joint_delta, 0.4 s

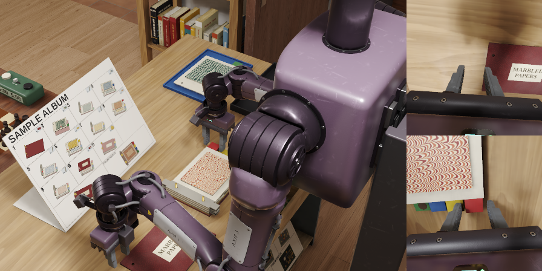R joints 12 7 7 73 -50 -83 -49, 487 -258 37, 0 0 -100, 100 1 0, 45. L joints 0 10 -15 97 64 -100 131, 417 253 97, 0 0 -100, 0 -100 0, 35. Torso joints 927. Base. Camera -229 843 1204, 43 -62 -65, -83 -56 0

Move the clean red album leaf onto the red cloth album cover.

R502500500498500499500455 B500500500
